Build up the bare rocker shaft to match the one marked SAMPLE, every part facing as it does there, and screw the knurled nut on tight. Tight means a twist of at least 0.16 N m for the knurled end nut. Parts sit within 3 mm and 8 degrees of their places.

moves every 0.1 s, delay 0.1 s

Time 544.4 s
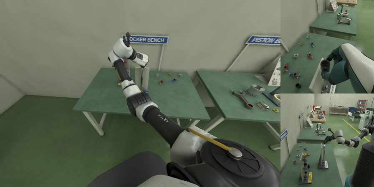C546 R506589411503582558600500494010t514530624i517566625m506545563r490543556l478542551e502590319 E474544

Rt504519494
hold
hold
R499503499500500502500
R499507499500500504500
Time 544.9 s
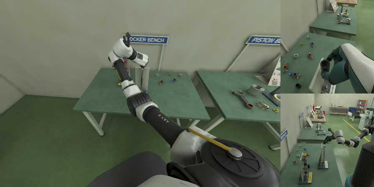C546 R506589411503582558600500494011t515530624i517566625m506545563r490543556l478542551e502590319 E474544

R499508499
R499506498
R499504498
R499503498
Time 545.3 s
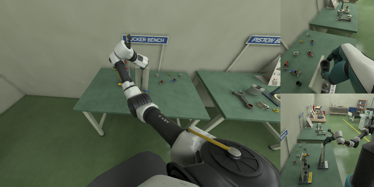C546 R505593411500582557600504494011t515530624i517566625m506545563r490543556l478542551e502592319 E474544

R500504498
R500504498
hold
Rt504520494i501481494
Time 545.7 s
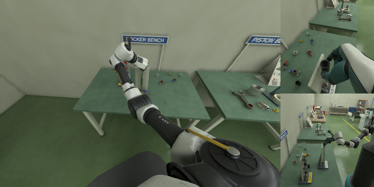C546 R505595411500582557600504494011t515530624i517566625m506545563r490543556l478542551e503593318 E474544

hold
hold
R499506498
R499516498
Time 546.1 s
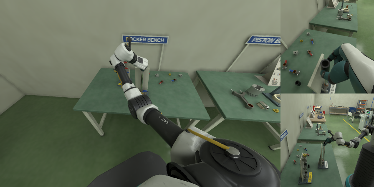C546 R505595411500582557600504494010t516530624i515566625m506545563r490543556l478542551e502593318 E474544

R499529498
R500539499500500501500
R500548499
R500553499
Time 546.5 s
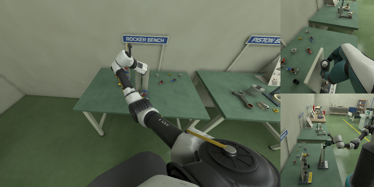C546 R505609411500582557600504494011t516530624i515566625m506545563r490543556l478542551e505601315 E474544

R500555498
R500556498
R500553498
R500547498
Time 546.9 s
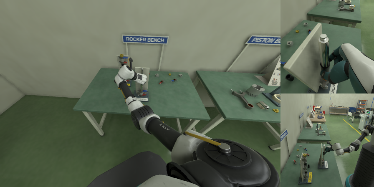C546 R505633411500582557600504494011t516530624i515566625m506545563r490543556l478542551e507608311 E474544

R500537498
R500526498
R500516499t501520493
R500510499
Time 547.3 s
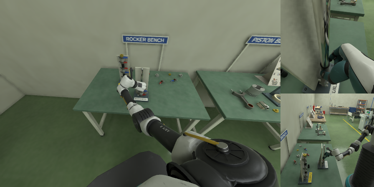C546 R505648411500582557600504494011t516530624i515566625m506545563r490543556l478542551e508609310 E474544

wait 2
R499499498
hold
Rt501515496i502486496
Rt501505499i501495499
Rt500499500i500501500
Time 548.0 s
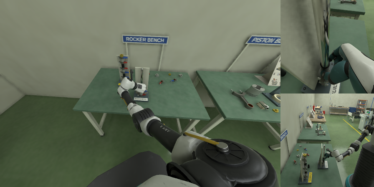C546 R505650411500582557600504494011t515529624i515566625m506545563r490543556l478542551e508609310 E474544

Rt500497500i500503500
Rt500495500i500505500
R500498499t500491500i500508500m500499505r500498503l501498502
Rt500493500i500505500m500498507r500497504l500499503
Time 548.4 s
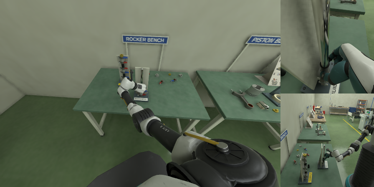C546 R505650411500582557600504494016t515526624i515569625m506545563r490543556l478542551e508609310 E474544

Rt500496500m500498507r500499505l501498506
R499497498m500500506r500500503
R499493493m500500504r500500502l500500503
R499488486t500495500i500506500m500500503r500500502l500500502
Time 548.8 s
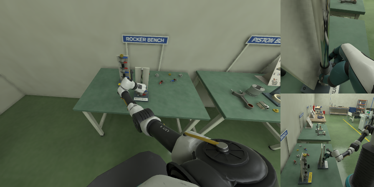C546 R505650410500582557600504494024t515519624i515574625m506543572r490541562l479539557e508610309 E474544

R499483477500499500500t500483500i500518500m500500502r500500502l500500502
R503480474500497500500t500473500i500525501r500500502
R520485484499488502500t500475498i501521499r500500502
R538491498498477504500t500484498i501514498r500500502
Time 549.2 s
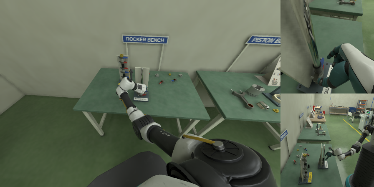C546 R506643402497582557600505498057t515498625i515597626m506543574r490541564l478539559e511620300 E474544

R547492507499470502500i500506498
R544488510501466500500r500499501
R536483508503465498500
R530480506504466496500
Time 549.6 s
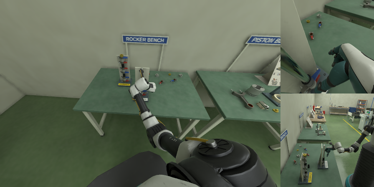C546 R523640405471582549591508540070t515488623i515604624m506543574r490540566l478539559e536628298 E474544

R526478504503466495500
R524478503502467495500
R525479502500469496500
R525481501498472497500
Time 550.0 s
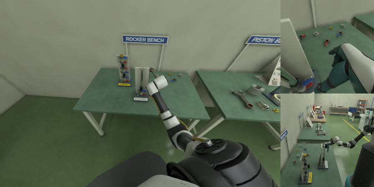C546 R533632407456583535562500578071t515488623i515604624m506543574r490540566l478539559e563624299 E474544

R525482501497478499500
R523485501496485500500
R518488500497491501500
R512491500498495501500
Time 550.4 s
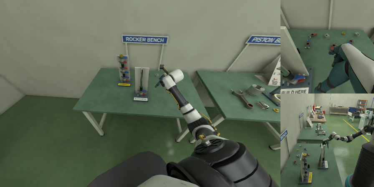C546 R541627407451585519539502592071t515488623i515604624m506543574r490540566l478539559e579614302 E474544

R507495499
R502497499499500500500
hold
hold
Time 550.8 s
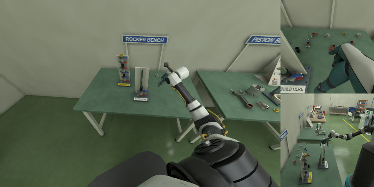C546 R545625407449585515535505594071t515488623i515604624m506543574r490540566l478539559e584610303 E474544

hold
hold
R500499500
hold
hold
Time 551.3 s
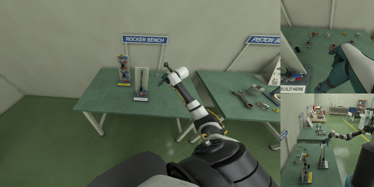C546 R545625407449585515535505594071t515488623i515604624m506543574r490540566l478539559e583610303 E474544

R499498499
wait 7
B503496503
B509487509
B516476517
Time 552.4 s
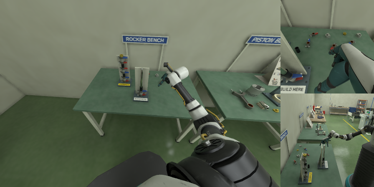C546 R545625408449585515535504594071t515488623i515604624m506543574r490540566l478539559e583610304 E474544

B523466524
B530458530
B534452534
B537449537
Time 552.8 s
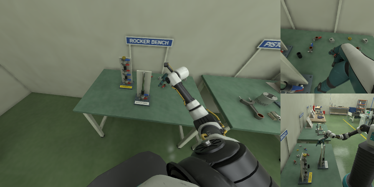C546 R546625408449585515535505593071t515488623i515604624m506543574r490540566l478539559e583610304 E474544

B538447539
B537449538
B535452536
B530458531
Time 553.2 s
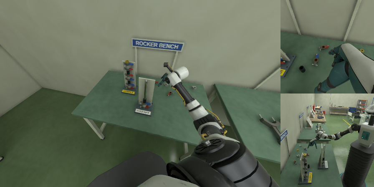C546 R545625407449585515535505593071t515488623i515604624m506543574r490540566l478539559e583610303 E474544

B524466525
B517475518
B510485510
hold
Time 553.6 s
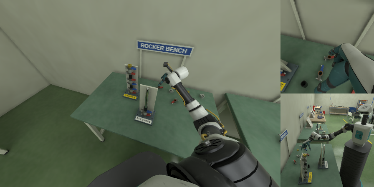C547 R544625406449585515535505593071t515488623i515604624m506543574r490540566l478539559e583610301 E474544

hold
hold
hold
hold
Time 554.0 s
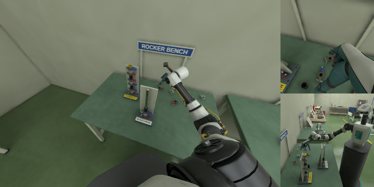C546 R545625407450585515535504594071t515488623i515604624m506543574r490540566l478539559e584610303 E474544

hold
hold
hold
hold
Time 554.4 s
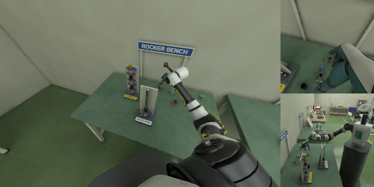C546 R545625407449585515535505594071t515488623i515604624m506543574r490540566l478539559e583610303 E474544

hold
hold
hold
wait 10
R500506501
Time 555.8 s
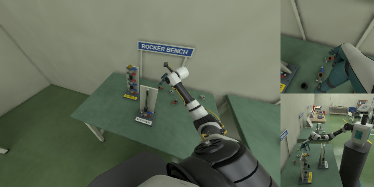C546 R545625407449585515535505594071t515488623i515604624m506543574r490540566l478539559e583610303 E474544

R500516504501499501500
R499531508501498501500
R498542510502498501500
R498554512503498502500
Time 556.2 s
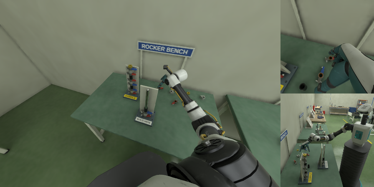C546 R545632410448584515534504594071t515488623i515604624m506543574r490540566l478539559e580612302 E474544

R498559513503499502500
R498556511503500502500
R498547507503500501500
R498532503503500500500
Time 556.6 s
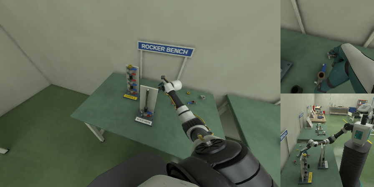C546 R544656415446582516532503595071t515488623i515604624m506543574r490540566l478539559e570618302 E474544

R498520501
R498507500
hold
R500498499
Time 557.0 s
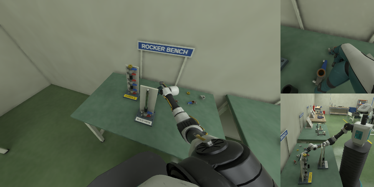C546 R543666416445582518531500595071t515488623i515604624m506543574r490540566l478539559e565620303 E474544

hold
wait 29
R498504499
R496510500
R494515500
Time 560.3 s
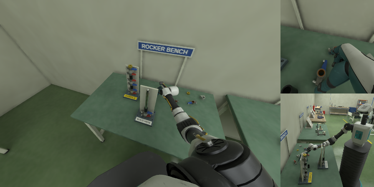C546 R543668417446582518532500595071t515488623i515604624m506543574r490540566l478539559e563620304 E474544

R494516501501501500500
R495514500
R497510500
R498504499
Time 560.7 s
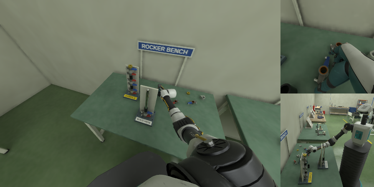C546 R541675417446582519532500595071t515488623i515604624m506543574r490540566l478539559e559620305 E474544

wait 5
R500497499
hold
hold
hold
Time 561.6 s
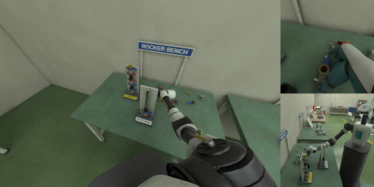C546 R541675417446582519532500595071t515488623i515604624m506543574r490540566l478539559e559620305 E474544

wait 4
Rt500506501i500496501
Rt500510501i500495501
Ri500495501
Ri500503499
Rt500507502i500497501m500500499
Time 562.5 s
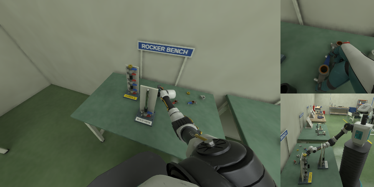C546 R541675417446582519532500595061t515495624i515598626m506543574r490540566l478539559e559620305 E474544

Rt500514502i500489502m500500497r500500497l501500498
Rt500521503i500482503
Rt500520502m500500497r500500497l501501497
Rt500520501i500482502m500500497r500500497
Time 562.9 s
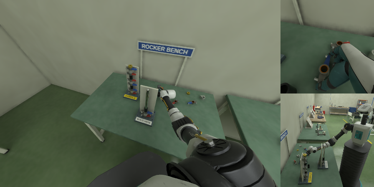C546 R541675417446582519532500595059t515497625i515597626m506544571r490540563l479539557e559620305 E474544

Rm500500497l501500498
Rm500500497r500500497l500500498
Ri501483502m500500497l500500498
R500492498m500500497r500501497l500500498
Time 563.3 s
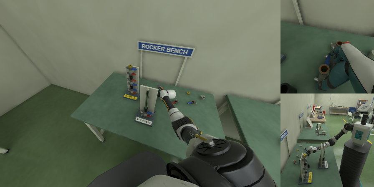C546 R541675417446582519532500595058t515497624i515596626m506544568r490540561l479540555e559620305 E474544

R500484499
R499472500500500500500m500500497r500501498l500501498
R498461501499501500500
R497450502497504501500
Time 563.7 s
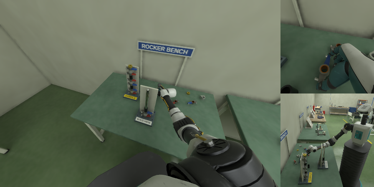C546 R541669417446582519533500595058t514497624i515597626m506544564r490541558l478541552e562620304 E474544

R496441503496506501500t502519501m500501499r500501499l500501499
R496437501497508500500
R497436499497510500500
R498437497497512500500r499501499
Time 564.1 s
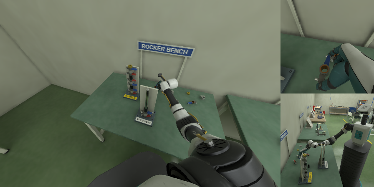C546 R540649419447582520540504592058t514497624i515597626m506544563r490541557l478542551e564618306 E474544

R499435496498513499500
R500437493499513499500
R499439491500514500500
R498446490500513500500
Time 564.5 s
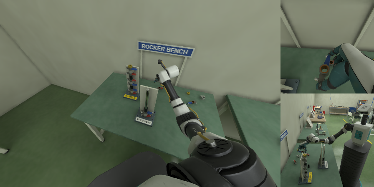C546 R540620417452583528558506581058t515497624i515597626m506545563r490542556l478542551e563614311 E474544

R497455491500510500500t503519501r500501500
R497468493499507500500
R497479495499504500500
R498488497
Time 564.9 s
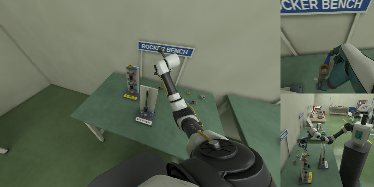C546 R540605414456583534569507572058t516497624i515597626m506545563r490543556l478542551e558611316 E474544

hold
R499497498
hold
hold
Rt500519501
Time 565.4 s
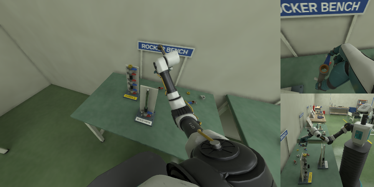C546 R539603414457584534569507572058t516497624i515597626m506545563r490543556l478542551e557610316 E474544

hold
R499498499
hold
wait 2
B499501499
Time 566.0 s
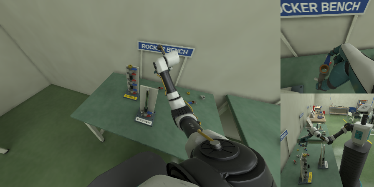C546 R539603414457584534569507572058t515498624i515597626m506545563r490543556l478542551e557610316 E474544

B494506495
B487515488
B479524481
B472532475
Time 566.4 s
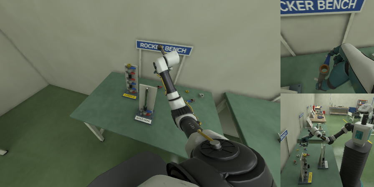C547 R539604413457584533569507572058t515498624i515597626m506545563r490543556l478542551e556610316 E474544

B467538470
B463543466
B461544464
R500500501500501500500 B460546463
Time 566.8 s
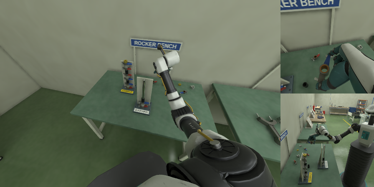C546 R539603414457583534569506572058t515498624i515597626m506545563r490543556l478542551e557611320 E474544

B462544465
B464542467
B469536471
R500499501 B475530476
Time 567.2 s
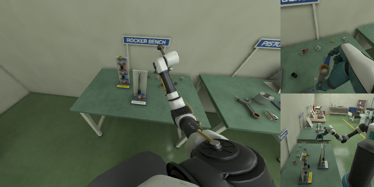C546 R539603415457583535570506571058t515498624i515597626m506545563r490543556l478542551e557611317 E474544

B482521483
B488513490
hold
Rt502519501i500482502
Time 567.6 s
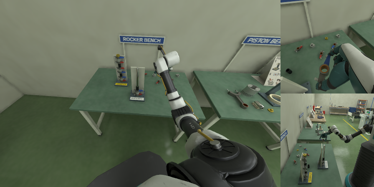C546 R540603415457583535570506571058t515498624i515597626m506545563r490543556l478542551e558610317 E474544

hold
hold
hold
hold
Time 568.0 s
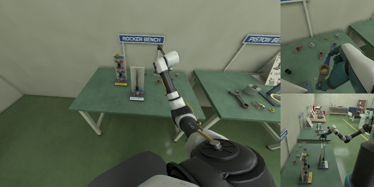C546 R539603414457583535570506571058t516497624i514597626m506545563r490543556l478542551e557611316 E474544

hold
hold
hold
hold
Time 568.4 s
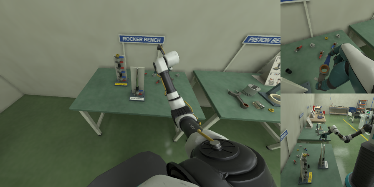C546 R539603414457583534570506571058t516497624i514597626m506545563r490543556l478542551e557611316 E474544

R497496498501504500500
R493494498502508500500
R486489496503513501500
R480483495505518501500
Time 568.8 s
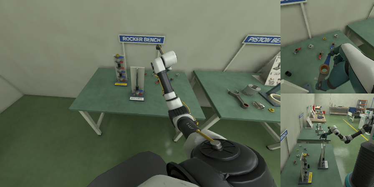C546 R537602414460583539575505566058t516497624i514597626m506545563r490543556l478542551e553611316 E474544

R472474495505524502500
R463469495504528503500
R453472497501530503500t500519501i501483502
R447482500497528502500
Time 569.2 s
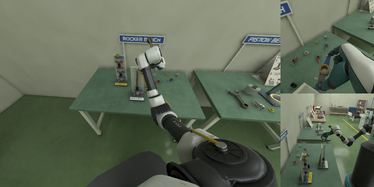C546 R524592413476579557595506532058t515498624i514597626m506545563r490543556l478542551e523606319 E474544

R447489500496524500500
R452493498497519497500
R460497495498514495500
R469499494499509495500
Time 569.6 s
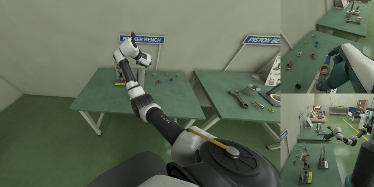C546 R505589413495582557600504503058t515498624i515597626m506545563r490543556l478542551e503591320 E474544

R479502495500506497500
R486503496501503498500
R494502497
hold
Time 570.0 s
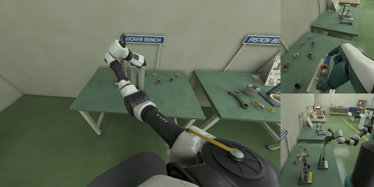C546 R499591412502582558600500497058t515498624i515597626m506545563r490543556l478542551e499588318 E474544

R500498498
hold
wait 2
R500498498500501500500
hold
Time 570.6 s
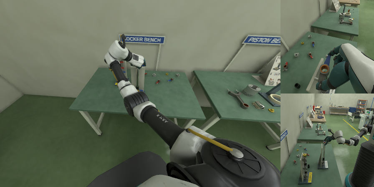C546 R499591412502582557600500497058t515498624i515597626m506545563r490543556l478542551e499588318 E474544

R500497498
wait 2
R499502499499500499500
R499506499
R499506499499500499500
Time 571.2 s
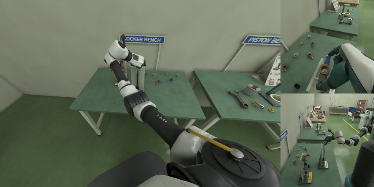C546 R499592412502582557600500496058t515498624i515597626m506545563r490543556l478542551e498588318 E474544

R500504499
R500503498
R500504498
R499504498
